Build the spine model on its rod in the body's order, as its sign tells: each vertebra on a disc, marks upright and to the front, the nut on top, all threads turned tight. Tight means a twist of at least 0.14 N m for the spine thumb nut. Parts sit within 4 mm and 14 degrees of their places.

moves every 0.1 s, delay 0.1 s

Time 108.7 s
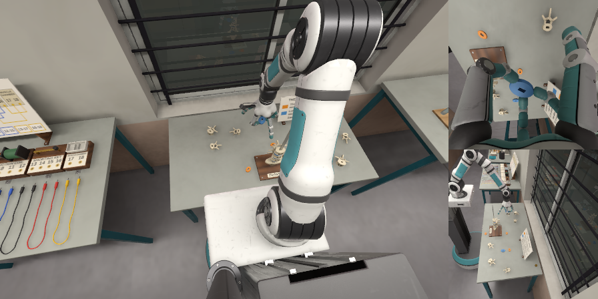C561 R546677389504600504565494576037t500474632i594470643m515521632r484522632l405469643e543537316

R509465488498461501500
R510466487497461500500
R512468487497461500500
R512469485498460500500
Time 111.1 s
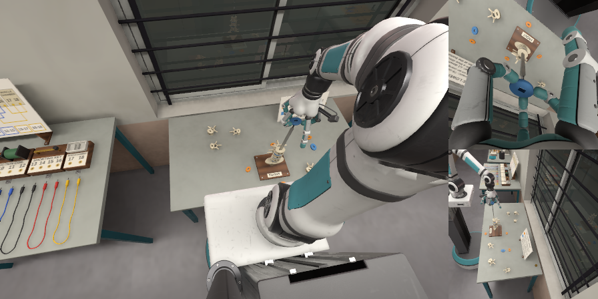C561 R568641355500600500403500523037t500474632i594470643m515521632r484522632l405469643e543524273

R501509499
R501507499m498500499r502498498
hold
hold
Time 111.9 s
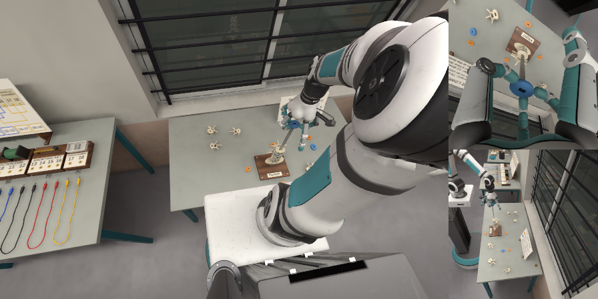C561 R568645355500600500403500524037t500474632i594470643m515522633r484522632l405469643e544524275

R501514499500500501500
R501517500501500504500
R501516499502500507500
R501515499503500511500r502498499l500500499
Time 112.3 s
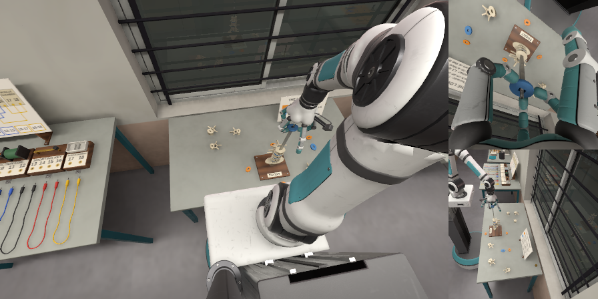C561 R568651355495600501403494523037t500474632i594470643m515522632r484522632l405469643e545525279

R501513499504500515500t500502499i501499499r501498500l499499499
R501513500504500518500i503499498r501499500l498499498
R501513500504500518500l497499498
R502514500505500518500t500501500i504499498r502498499
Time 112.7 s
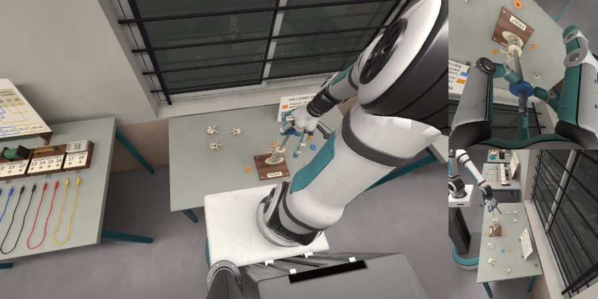C561 R567657355470595506408469522037t500475631i596469641m515522632r484523632l404469641e551526287

R502515500505500518500
R502518500504500517500i501500500r502496498
R502523499504500515500t500502499i498501501m499497498r501497498l501500501
R502534499502500509500i496501502l503501502
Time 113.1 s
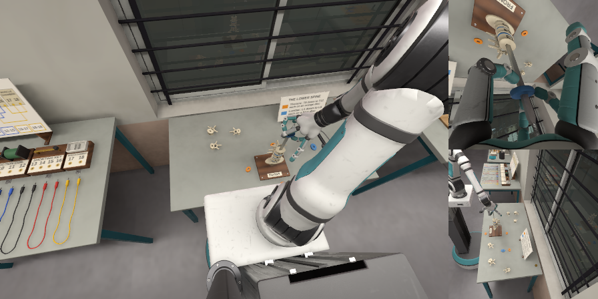C561 R567665355447584512419445520037t500476631i598469641m516523633r484523633l402468641e563531298

R502544499m498497498
R502546499i498500501
R502542499i498500501l502501501
R502532499
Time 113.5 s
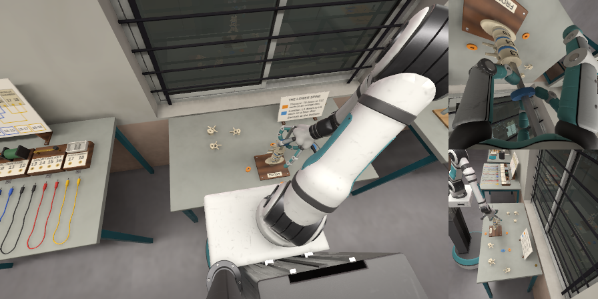C561 R567684355444582512420443519037t500477631i595469642m517523633r484523633l405469642e574541311

R502521499
R501510499r502496498
hold
hold
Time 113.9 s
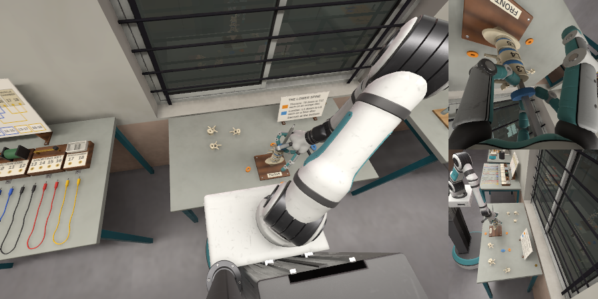C561 R567690355445582513420443520037t500478630i594469643m517523633r484523633l406470643e577545315

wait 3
R502500499t500498501i502500499r502497498l498499499
R503500499t500495502i509497494m500500499r500500499l490497494
Rt500491503i513496492m502503500r498502500l487496492
R504498499t500491503i513496491m502503500r497502500l488496491
R510493497500500500500t500490504i510497492l490496491
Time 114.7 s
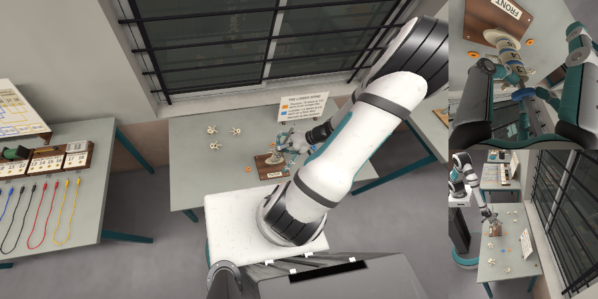C561 R567690355445583513420444520043t500474631i604466637m518525633r482526633l396466637e577545314

R518489495t500493503i507498494l493497493
R532491491t500498500
R545497489t500501499
R554505492499500497500
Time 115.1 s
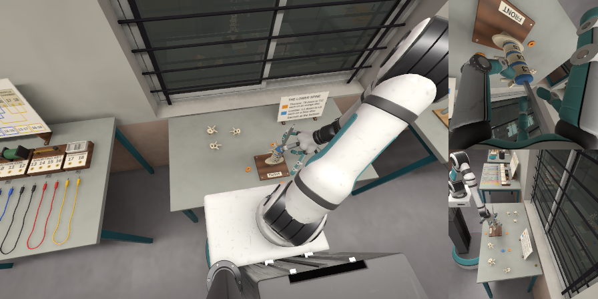C561 R578687352445582513420443520051t500466634i612464630m519526633r481526633l388463629e582545310

R556512497498500493500
R555516501498500491500
R555518503497500489500
R555520505497501488500
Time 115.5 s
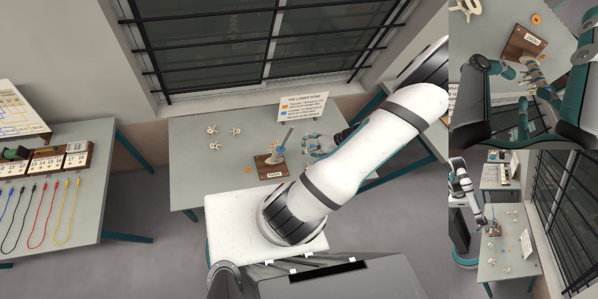C561 R603692351453588511415452521050t500467633i613463629m519526633r481526633l387463629e592552310

R554521506497501488500
R553522507497500487500
R553522507497500487500
R552523508497500487500
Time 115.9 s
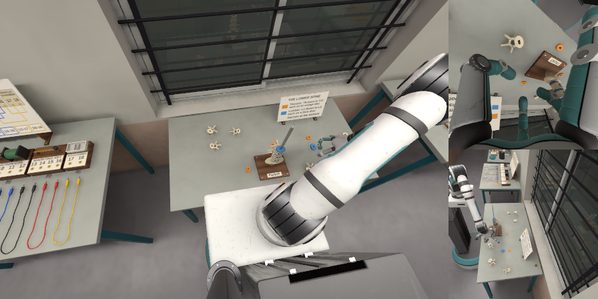C561 R627702354469595507408468523050t500467633i613463629m519526633r481526633l387463629e600562313

R552523508497500486500
R552524508497501486500
R550525508497501487500
R546527507498500488500
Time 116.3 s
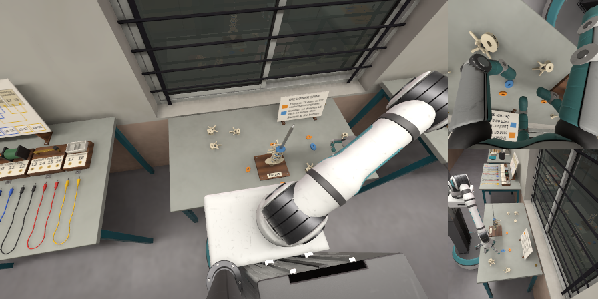C561 R651713357487599502404487525050t500467633i613463629m519526633r481526633l387463629e607576317

R539527507498500489500
R524526505499500493500
R510524502500500496500
R502514501
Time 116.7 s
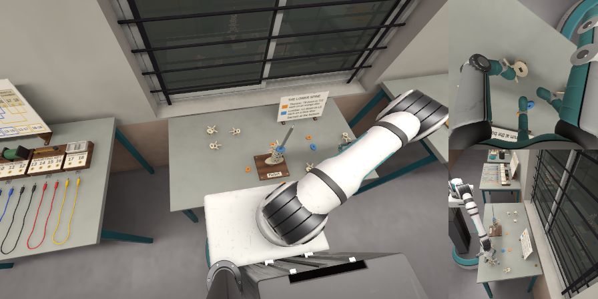C561 R666725359498600500403498525050t500467633i613463629m519526633r481526633l387463629e611589319

hold
R499498500
hold
hold
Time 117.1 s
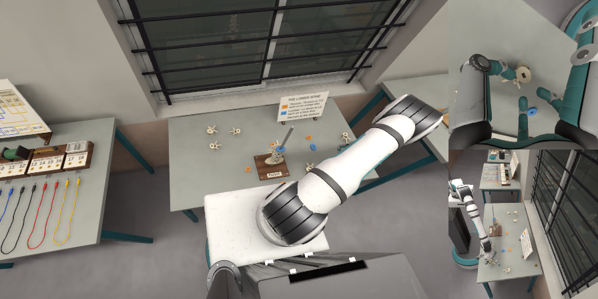C561 R666728359500600500403500526050t500467633i613463629m519526633r481526633l387463629e611589319

hold
R499499500
R498499500
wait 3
R500507499500499500500
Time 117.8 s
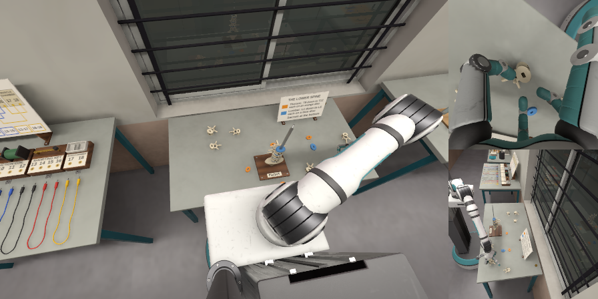C561 R666728359500600500403500526050t500467633i613463629m519526633r481526633l387463629e611589319

R500515500500497500500
R499520500
R499520500500498499500
R499518499
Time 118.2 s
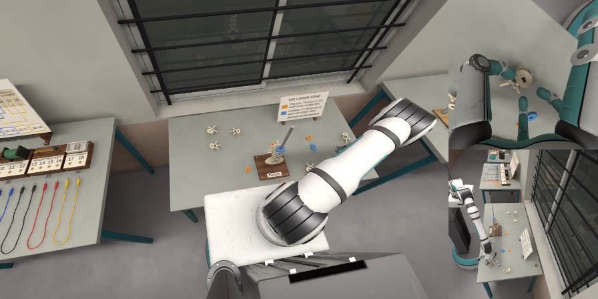C561 R666735359500600500403500523050t500467633i613463629m519526633r481526633l387463629e612596320

R500513499
R500507499
hold
hold
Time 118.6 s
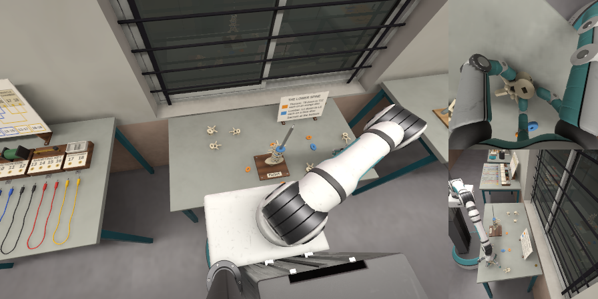C561 R666740359500600499402500522050t500467633i613463629m519526633r481526633l387463629e612600321

R499498499
Rt500502500m499498500r501498500
Rt500505500m497496500r504496500
Rt500508500m495493500r505493500
